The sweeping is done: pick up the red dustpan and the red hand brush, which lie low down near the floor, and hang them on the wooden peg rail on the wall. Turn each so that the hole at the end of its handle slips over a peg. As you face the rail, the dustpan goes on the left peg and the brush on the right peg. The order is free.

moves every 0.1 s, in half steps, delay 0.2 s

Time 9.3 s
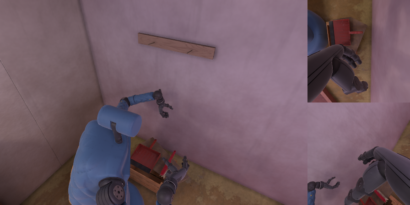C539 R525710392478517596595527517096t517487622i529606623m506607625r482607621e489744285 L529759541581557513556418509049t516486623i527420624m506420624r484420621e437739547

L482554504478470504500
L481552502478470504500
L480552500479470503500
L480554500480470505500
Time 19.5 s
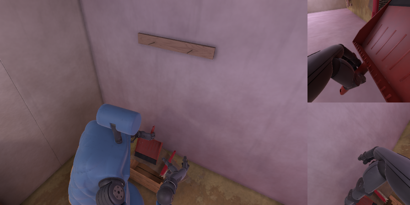C539 R525710392478517596595527517096t517487622i529606623m506607625r482607621e489745285 L490833541544551573414501551015t517471623i525438625m506439624r486440621e388774487

hold
hold
hold
hold
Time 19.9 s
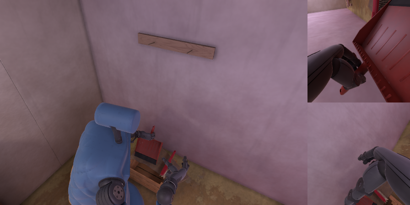C539 R525710392478517596595527517096t517487622i529606623m506607625r482607621e489745285 L490833541544551573414501551015t517471623i525438625m506439624r486440621e388774487

hold
hold
hold
L496480508501500497500
L498458518505500496500t504462482m500509496
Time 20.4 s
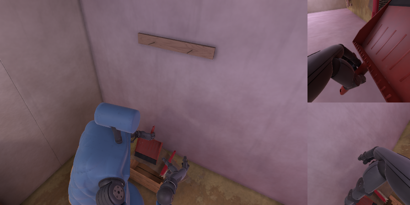C539 R525710392478517596595527517096t517487622i529606623m506607625r482607621e489745285 L490833541544551573414501551015t517471623i525438625m506439624r486440621e388774487

L499436528508500493500
L502418535511502490500
L501406540511502488500
L501404540511500488500
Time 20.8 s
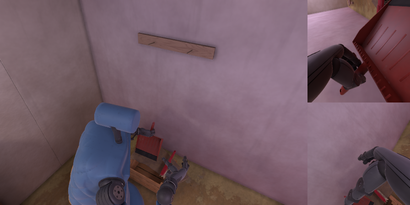C539 R525710392478517596595527517096t517487622i529606623m506607625r482607621e489745285 L490823546546546576414502551015t517470623i525438625m506439624r486440621e385771490

L504402541513500489500e494488513
L505400540513500489500e503500503
L505400540511500490500e504498511
L505402539512500492500e503494522
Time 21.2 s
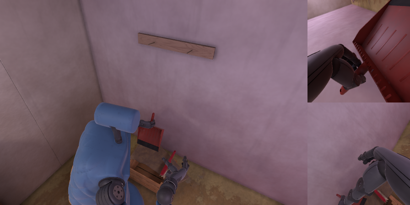C539 R525710392478517596595527517096t517487622i529606623m506607625r482607621e489745285 L491802555550534579415504552015t517470623i525438624m506439624r486440621e382766493

L507402538512500492500e504494524
L508400535511498490500e510498524
L506398536511498490500e515502525
L507400533512500492500e518504528
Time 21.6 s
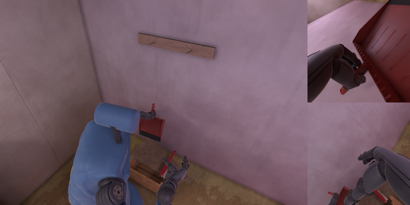C539 R525710392478517596595527517096t517487622i529606623m506607625r482607621e489745285 L493780564552524582415505553015t517470623i525438624m506439624r486440621e383765497

L507398532513498494500e519502531
L506396530510498492500
L503396528510498492500
L505394526513498494500
